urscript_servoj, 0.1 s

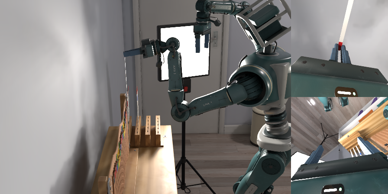R joints 145 12 -103 83 -37 97 -112, 352 -6 427, 0 0 -100, 0 100 0, 110. L joints 62 18 -2 112 -11 -97 11, 559 385 466, 87 47 -18, -47 88 0, 10. Torso joints 432. Base. Camera -302 1728 849, 47 -81 -35, -87 -49 -3
servoj([2.5252, 0.2141, -1.8003, 1.4549, -0.6530, 1.6985, -1.9503]) # right
rq_move(0) # right
servoj([1.0771, 0.3134, -0.0264, 1.9522, -0.1911, -1.6925, 0.1891]) # left
rq_move(232) # left
set_torso([0.432])
set_base([0.000, 0.000, 0.0000])

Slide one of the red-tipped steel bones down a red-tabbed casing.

servoj([2.5255, 0.2152, -1.8002, 1.4560, -0.6527, 1.6983, -1.9501]) # right
servoj([1.0780, 0.3200, -0.0168, 1.9188, -0.1815, -1.6550, 0.1883]) # left
rq_move(255) # left
